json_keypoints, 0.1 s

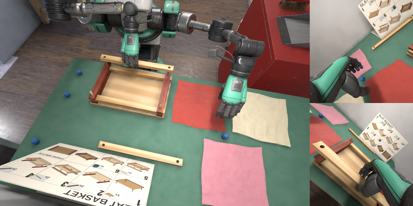R 482 58 922, -1 0 -100, 100 3 -1, 22, tips 15 26 124, 21 64 125, 4 63 125, -13 60 122, -27 60 110. L 697 421 961, 0 0 -100, -99 14 0, 59, tips 15 -10 124, 21 -84 126, 4 -84 125, -13 -85 122, -28 -87 109. Base. Camera 1012 198 1511, -48 -4 -88, -10 99 1
{"right": {"points": [482.8, 57.7, 1042.1, 460.7, 57.5, 922.3, 502.9, 58.8, 921.9], "thumb": [15.3, 26.3, 124.3], "index": [21.4, 64.4, 125.3], "middle": [4.2, 62.6, 125.4], "ring": [-13.0, 60.5, 121.8], "little": [-27.1, 60.1, 109.6]}, "left": {"points": [697.2, 421.1, 1081.1, 657.6, 427.1, 961.2, 736.3, 415.9, 961.0], "thumb": [15.0, -9.7, 124.3], "index": [21.3, -84.0, 125.6], "middle": [4.2, -84.3, 125.3], "ring": [-12.6, -84.6, 121.5], "little": [-27.8, -87.4, 109.2]}, "base": [0.0, 0.0, 0.000]}

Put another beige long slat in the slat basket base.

{"right": {"points": [483.1, 57.1, 1041.3, 468.2, 57.2, 921.4, 495.6, 57.9, 921.2], "thumb": [15.1, 54.4, 114.3], "index": [20.6, 48.9, 120.2], "middle": [4.4, 54.3, 121.7], "ring": [-12.5, 54.8, 119.9], "little": [-27.0, 60.0, 109.6]}, "left": {"points": [697.2, 421.2, 1081.2, 657.4, 427.2, 961.3, 736.5, 416.0, 961.1], "thumb": [14.6, -9.8, 124.3], "index": [21.2, -84.2, 125.6], "middle": [4.2, -84.4, 125.4], "ring": [-12.6, -84.8, 121.6], "little": [-27.7, -87.4, 109.3]}}
